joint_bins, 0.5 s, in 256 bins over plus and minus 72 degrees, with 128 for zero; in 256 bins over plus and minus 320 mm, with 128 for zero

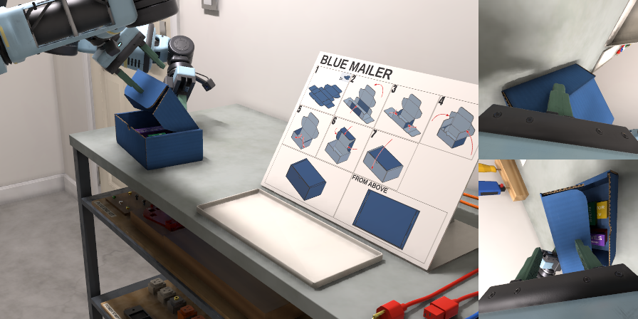R joints 125 10 -99 112 -121 90 17, 489 11 186, 68 -4 -73, -73 4 -68, 64. L joints 99 13 -88 38 134 -84 8, 586 48 62, -33 -69 -64, -3 -67 74, 0. Torso joints 457. Base. Camera -31 -1264 486, 48 81 -35, 86 -51 0

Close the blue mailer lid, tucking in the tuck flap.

122 127 125 126 132 123 129 125 128 128 128 129 128 128 128 1 128 128 128 128
